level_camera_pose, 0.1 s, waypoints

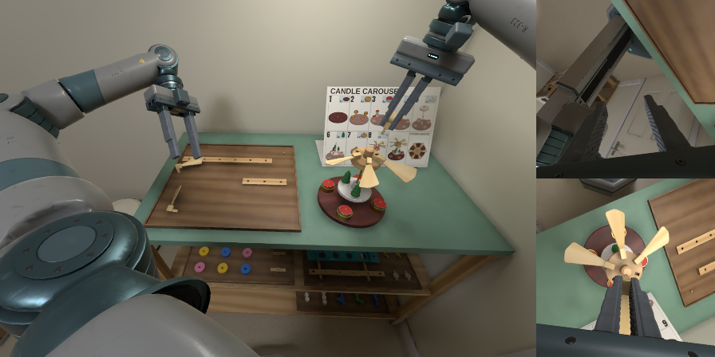R 295 262 479, -18 98 4, -82 -17 55, 11. L -209 336 451, 28 62 -73, 53 53 66, 55. Base. Head 40 43. Camera 567, 0 68 73, 100 0 0
R574565370482598504418483555011 L448584363528562427553553566055 B500500500 E500500

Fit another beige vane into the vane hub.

R574566370483598504421484559000 L446585364527563428552554566055 E498500
